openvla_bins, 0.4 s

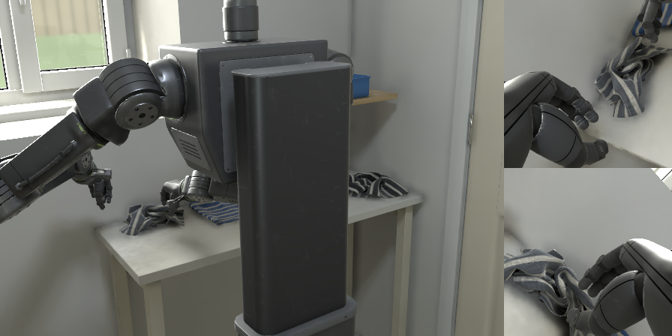R -235 109 1528, -27 71 65, -53 -67 51, 23, tips 13 22 104, 17 57 105, 3 58 105, -10 57 102, -23 59 92. L -392 92 1439, 5 90 44, -10 44 -89, 21, tips 13 -23 104, 18 -56 106, 4 -57 105, -11 -57 102, -24 -59 92. Base. Camera 1420, -3 -96 -29

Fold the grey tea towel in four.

132 144 146 159 158 154 70 128 128 128 128 128 128 128 127 128 128 128 128 128 128 128 143 129 140 132 138 131 67 128 129 129 128 127 128 128 128 128 128 128 128 128 128 128 128 128 128
